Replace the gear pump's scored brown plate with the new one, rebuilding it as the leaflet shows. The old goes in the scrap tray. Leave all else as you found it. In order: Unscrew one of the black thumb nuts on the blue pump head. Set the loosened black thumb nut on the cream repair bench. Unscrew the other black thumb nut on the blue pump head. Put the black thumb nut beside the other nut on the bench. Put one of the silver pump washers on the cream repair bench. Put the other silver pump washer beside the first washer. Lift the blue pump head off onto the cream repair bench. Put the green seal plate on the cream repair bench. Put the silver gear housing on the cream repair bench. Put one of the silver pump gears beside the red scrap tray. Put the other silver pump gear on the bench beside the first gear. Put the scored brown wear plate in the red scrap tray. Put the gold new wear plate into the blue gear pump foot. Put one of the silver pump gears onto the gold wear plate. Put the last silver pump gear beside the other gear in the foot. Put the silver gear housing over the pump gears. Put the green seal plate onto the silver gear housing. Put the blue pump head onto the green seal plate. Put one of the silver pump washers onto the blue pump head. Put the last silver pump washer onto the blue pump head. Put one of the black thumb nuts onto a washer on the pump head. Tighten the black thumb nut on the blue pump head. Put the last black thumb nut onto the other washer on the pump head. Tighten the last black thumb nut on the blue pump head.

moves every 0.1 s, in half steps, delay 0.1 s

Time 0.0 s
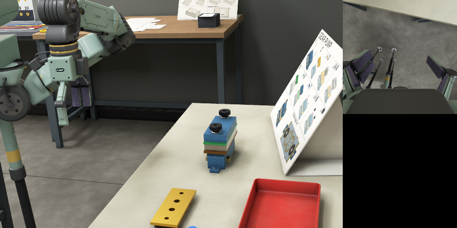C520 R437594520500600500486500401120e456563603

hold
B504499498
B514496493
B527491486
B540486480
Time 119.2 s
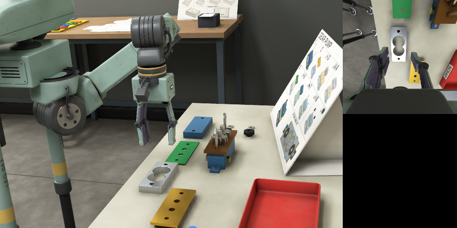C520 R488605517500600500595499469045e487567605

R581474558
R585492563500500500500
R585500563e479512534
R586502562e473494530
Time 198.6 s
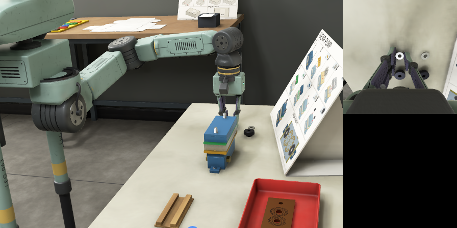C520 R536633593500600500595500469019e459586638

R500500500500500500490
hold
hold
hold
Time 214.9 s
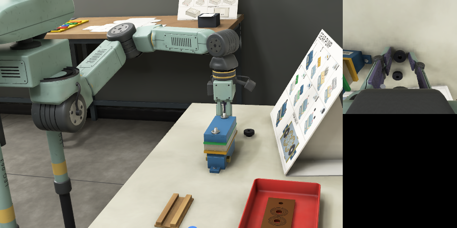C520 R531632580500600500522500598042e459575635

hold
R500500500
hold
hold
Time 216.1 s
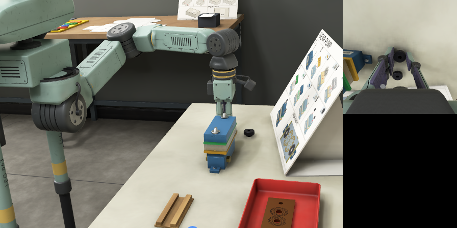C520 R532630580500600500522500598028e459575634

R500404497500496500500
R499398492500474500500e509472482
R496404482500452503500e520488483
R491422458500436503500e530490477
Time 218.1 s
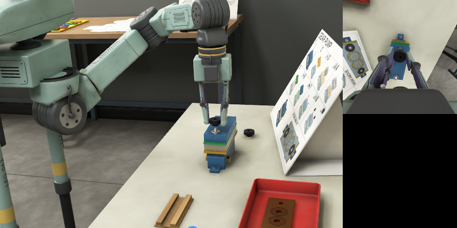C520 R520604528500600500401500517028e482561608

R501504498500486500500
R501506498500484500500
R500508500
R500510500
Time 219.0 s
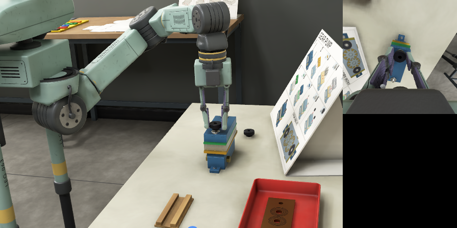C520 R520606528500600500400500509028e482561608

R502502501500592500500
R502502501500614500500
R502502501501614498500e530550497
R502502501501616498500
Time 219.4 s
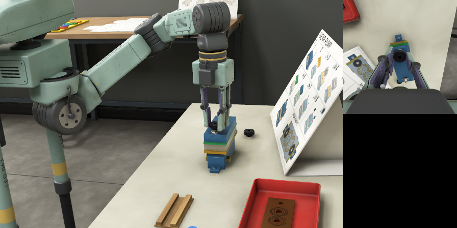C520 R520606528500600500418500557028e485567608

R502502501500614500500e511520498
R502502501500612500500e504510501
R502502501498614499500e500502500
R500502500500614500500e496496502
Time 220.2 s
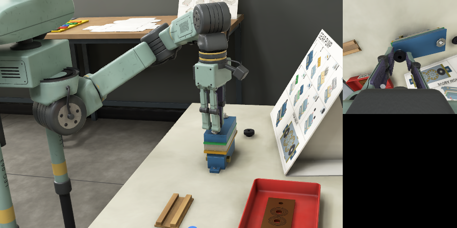C520 R520606528500600500564500577028e489573608

R501502498500614500500e500500500
R500502500500614500500e499498502
R500502500500616500500e503504500
R498502499500616500500e500502500
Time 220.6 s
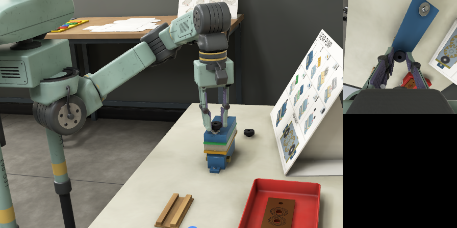C520 R520606528500600500600500505028e488573608

R498502499498616499500e497498500
R498502499498614499500e500500500
R498502499501618498500e502502501
R498502499501618498500e503506500
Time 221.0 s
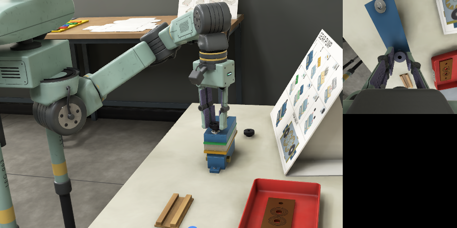C520 R521606528500600500564500423028e489573608

R498502499500614500500e496496502
R498502499500614500500e502506501
R499502502500616500500e499498502
R499502502500616500500
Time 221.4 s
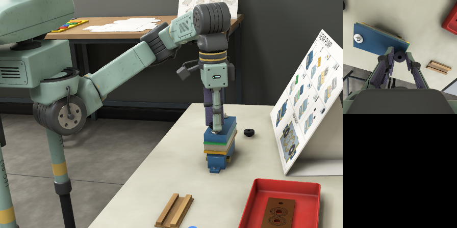C520 R520606528501600500486500401028e489573608

R499502502500606500500e507512498
R499502502500570500500
hold
hold
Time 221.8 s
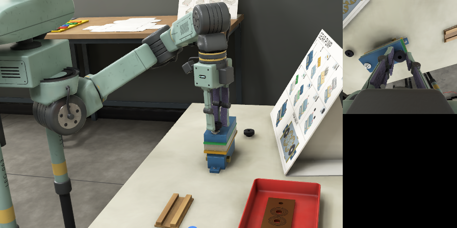C520 R520606528501600500433500426028e489575608

R499502502502500501500
R500500500500500500500
hold
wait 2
R500500500500500500510
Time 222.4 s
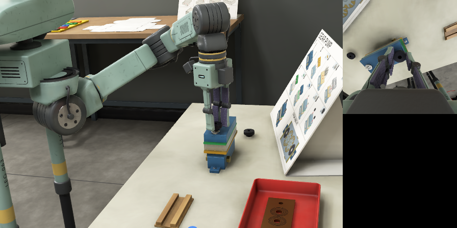C520 R520606528501600500431500427028e490575608

R500500500500500500508
R499500502
hold
R500500500502496501500
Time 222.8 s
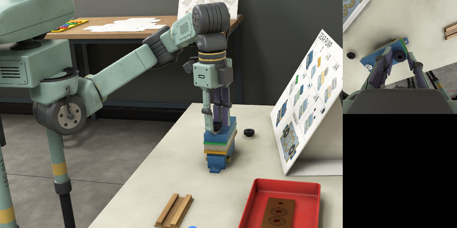C520 R520606528501600500431500427036e490575608

R500500500500462503500
R500500500499420502500
R500498500500392500500
R500498500500386500500e470448503
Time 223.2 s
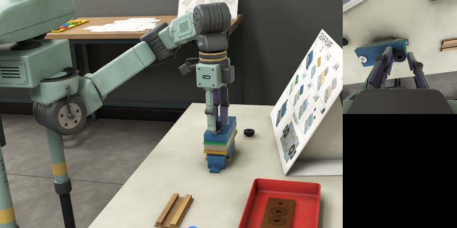C520 R520606528500600500473500404036e487570608

R500500500500386500500e476460502
R500500500500388500500e487480500
R502500501500386500500e499500502
R502500501500386500500e497496500
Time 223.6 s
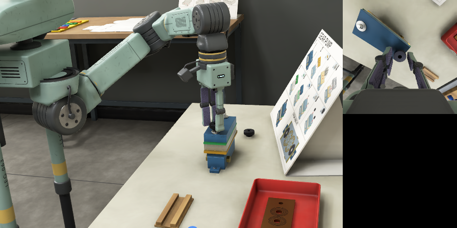C520 R520606528500600500543500410036e484565608

R500500500500386500500e500502503
R500500500500386500500e499500502
R500500500499388502500e499500502
R500500500500386500500e502504501
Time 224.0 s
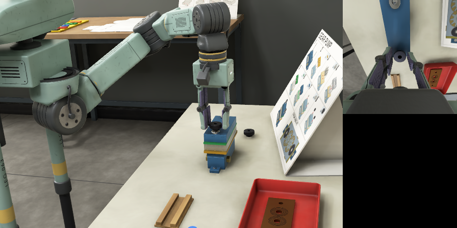C520 R520606528500600500596500470036e484565608

R500500500500384500500e499498502
R498502499500388500500e500500500
R500500500500384500500e499500502
R500500500500388500500e500500500
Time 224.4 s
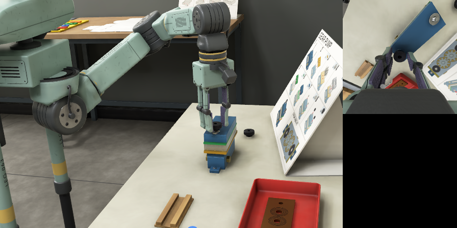C520 R520606528500600500581500559036e484565608

R500500500500384500500e500502500
R500500500500386500500e497496500
R500500500500386500500e500500500
R500498500500386500500e500500500
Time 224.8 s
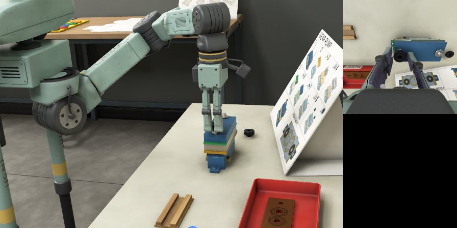C520 R520606528500600500520500598036e483564608

R500500500499388502500e499500502
R500500500499388502500e500500500
R500500500500386500500e497496500
R500500500500384500500e501502498
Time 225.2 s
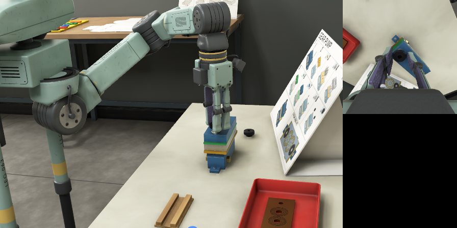C520 R520606528500600500442500582036e483564608

R500500500500386500500e496492499
R500502500500388500500e498496499
R500500500500422500500
R500500500500464500500e503502500
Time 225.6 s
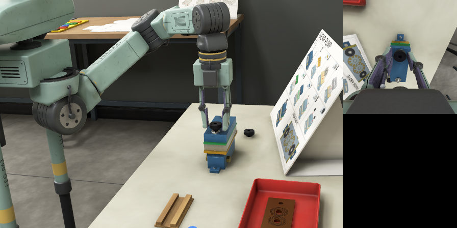C520 R520606528500600500401500513036e483563608

hold
R500500500500500500487
hold
hold
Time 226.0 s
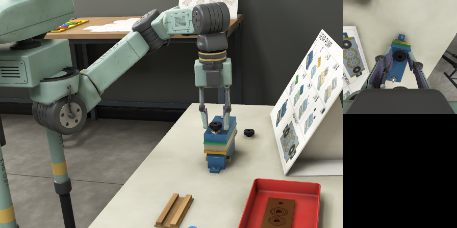C520 R520606528500600500400500509034e483563608

hold
hold
hold
R500500500500504500491
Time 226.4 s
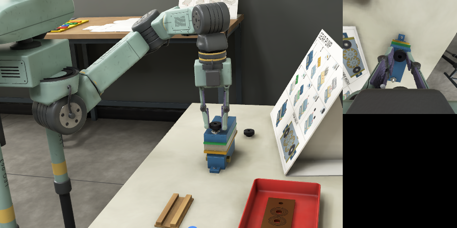C520 R520606528500600500400500509028e483563608

R500500500500538500500
R500500500500580500500
R500500500500606500500
R500500500500612500500
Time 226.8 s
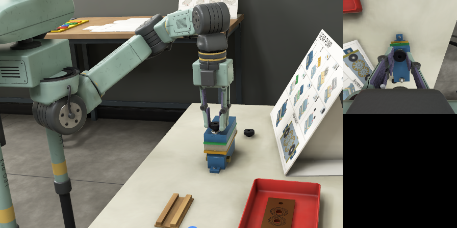C520 R520606528500600500411500545028e485567608

R500500500500614500500e517532498
R500500500500614500500e510518497
R500500500500612500500e498496499
R500500500500616500500
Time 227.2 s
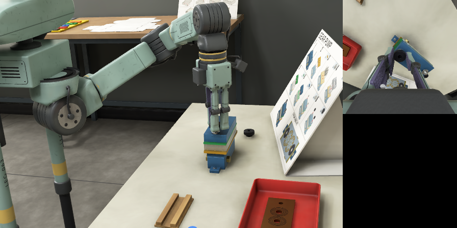C520 R520606528500600500473500596028e489573608

R500500500500614500500e500500500
R500500500500616500500e497496500
R500500500500614500500e496494502
R500500500500612500500e496494502
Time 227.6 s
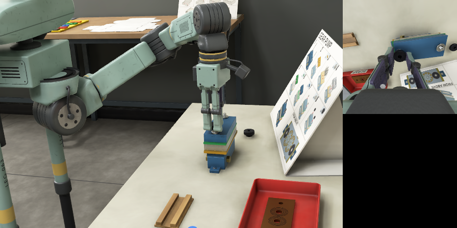C520 R520606528500600500561500579028e488573608

R499500502500614500500e502504501
R499500502500614500500e500500500
R499500502500614500500e500500500
R499500502501616498500e496494502
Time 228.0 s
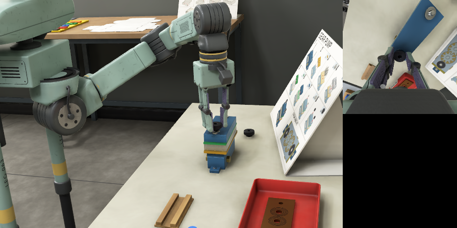C520 R520606528500600500598500519028e488573608

R499500502501614498500e504506498
R499500502500614500500e500500500
R499500502500616500500e499500502
R499500502498616499500e498498503
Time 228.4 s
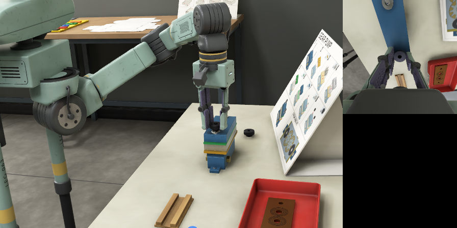C520 R520606528500600500581500442028e489573608

R502500501498616499500e502504501
R502500501498614499500e502506501
R502500501500616497500e497498500
R502500501500614497500e499500502
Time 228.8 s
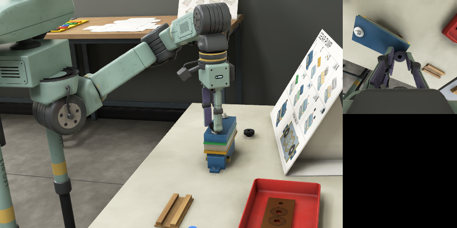C520 R520607528499600500511500401028e489573608

R502500501498614499500e496494502
R502500501500614500500
R500500500500578500500
R500500500500532500500e503506500
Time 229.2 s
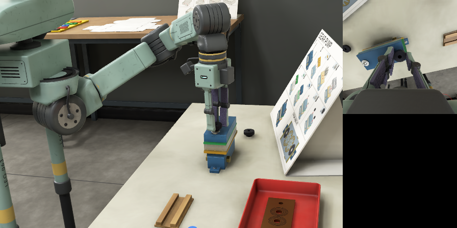C520 R520607528500600500434500425028e490575607

hold
hold
R502500501500500500510
R500500500500500500508
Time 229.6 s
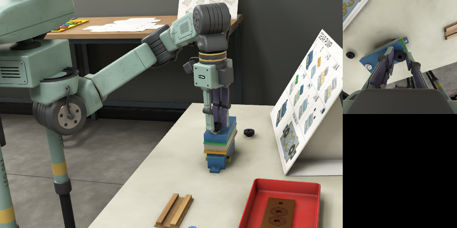C520 R520607528500600500432500427028e489574608

hold
hold
R500500500500498500500
R500500500500464500500
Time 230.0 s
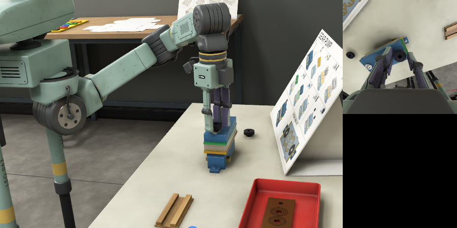C520 R520607528500600500432500427036e489574608

R500500500500420500500
R500500500500392500500
R500500500500386500500
R502500501500384500500e482470501
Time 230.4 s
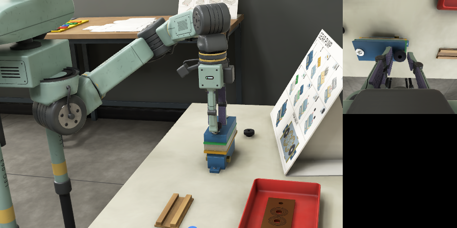C520 R520607528500600500482500402036e486569608

R500500500500382500500e487480500
R500500500500386500500e499498502
R500498500500388500500e500502503
R500500500498388499500e499500502
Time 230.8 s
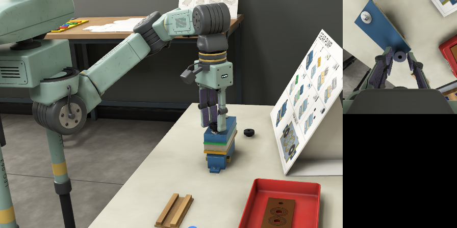C520 R520607528500600500561500420036e484565608

R500500500500384500500e499502502
R500500500500384500500e497498500
R501500498499386502500e502502501
R500500500500384500500e499500502
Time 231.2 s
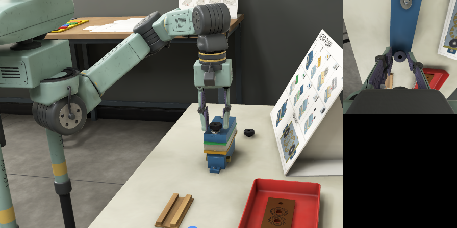C520 R520607528500600500600500491036e484565608

R500500500500386500500e500500500
R500500500500384500500e502504501
R500500500500388500500e499498502
R500500500500388500500e500500500
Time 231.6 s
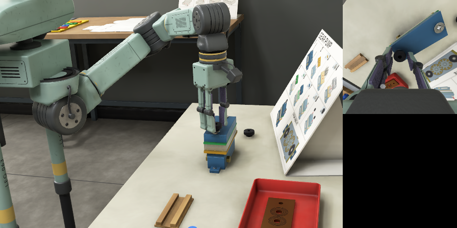C520 R520607528500600500566500575036e484565608

R500500500500388500500e499500502
R500500500499386502500e499500502
R500500500500386500500e500502500
R500500500500386500500e498496499
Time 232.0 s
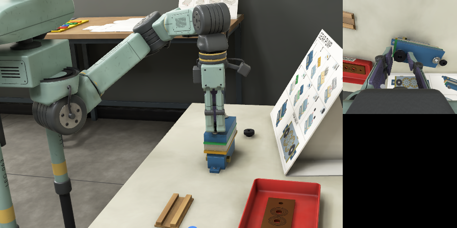C520 R520607528500600500500500600036e484565608

R500500500500388500500e500500500
R500500500500386500500e500500500
R500500500499386502500e500500500
R500500500499388502500e496492499
